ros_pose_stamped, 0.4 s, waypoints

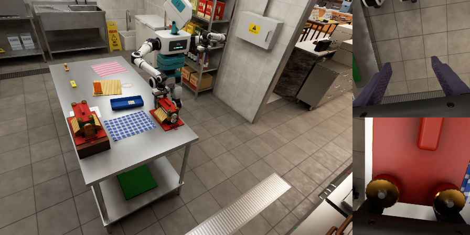R 537 -401 50, -2 0 -100, 0 -100 0, 68. L 370 125 266, 0 0 -100, -1 100 0, 80. Base. Camera 1657 -1069 1005, -62 47 -63, 54 84 10
right_pose: {position: {x: 0.5371, y: -0.4012, z: 0.0501}, orientation: {x: 1.000, y: 0.001, z: -0.008, w: 0.002}}
right_gripper: {position: 0.0675}
left_pose: {position: {x: 0.3699, y: 0.1250, z: 0.2665}, orientation: {x: 0.004, y: -1.000, z: 0.001, w: 0.001}}
left_gripper: {position: 0.0803}
base: {forward: 0.0000, left: 0.0000, turn_left: 0.000}

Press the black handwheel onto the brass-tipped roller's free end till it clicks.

right_pose: {position: {x: 0.5339, y: -0.4013, z: 0.0511}, orientation: {x: 1.000, y: 0.000, z: 0.005, w: 0.001}}
right_gripper: {position: 0.0575}
left_pose: {position: {x: 0.3717, y: 0.1249, z: 0.2658}, orientation: {x: 0.004, y: -1.000, z: 0.001, w: 0.002}}
base: {forward: 0.0002, left: 0.0000, turn_left: 0.000}
